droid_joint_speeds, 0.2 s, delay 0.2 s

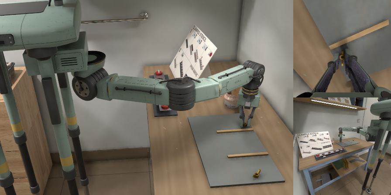R joints 38 93 -94 69 95 -87 -31, 860 -37 29, 0 1 -100, -88 48 0, 14. Torso joints 612. Base. Camera 307 -1112 809, 10 87 -49, 99 -14 -4

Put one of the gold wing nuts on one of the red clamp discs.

[0.00, 0.04, 0.04, 0.00, 0.02, -0.05, 0.00, 0.94, 0.000, 0.000, 0.000, 0.00]
